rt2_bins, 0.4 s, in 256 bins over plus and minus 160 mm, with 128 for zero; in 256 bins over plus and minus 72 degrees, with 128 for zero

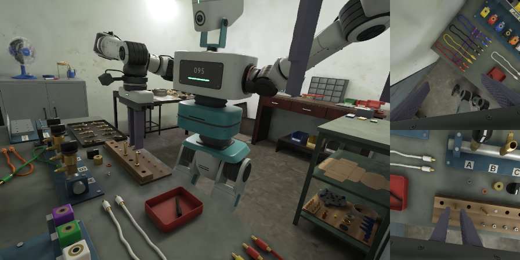R 444 -8 945, 0 1 -100, -22 -98 -1, 24. L 464 464 1175, 0 0 -100, 59 -81 0, 128. Base. Camera 811 461 1195, -78 -54 -32, -59 81 8

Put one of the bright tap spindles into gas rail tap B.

0 127 128 123 128 128 128 206 128 128 128 128 128 128 0 128 128 128
